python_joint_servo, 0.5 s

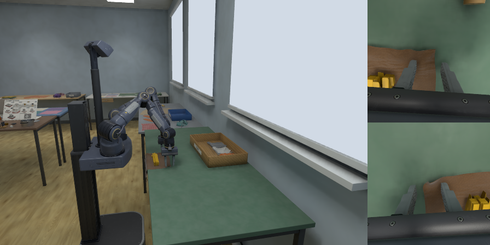R joints -49 77 -67 108 -111 -48 42, 437 -164 20, 0 0 -100, -100 -1 0, 42. L joints 4 58 25 105 -64 47 -22, 434 74 21, 0 1 -100, 100 1 0, 42. Torso joints 596. Base. Camera 260 -1587 688, 19 95 -25, 98 -19 0
right.servo_j([-0.852, 1.348, -1.162, 1.892, -1.930, -0.844, 0.740])
right.gripper.move(0.042)
left.servo_j([0.064, 1.008, 0.435, 1.829, -1.120, 0.814, -0.383])
left.gripper.move(0.042)
torso.move(0.596)
base.move(0.000, 0.000, 0.000)

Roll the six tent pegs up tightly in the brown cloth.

right.servo_j([-0.848, 1.350, -1.160, 1.888, -1.929, -0.844, 0.739])
left.servo_j([0.067, 1.012, 0.429, 1.829, -1.126, 0.808, -0.382])
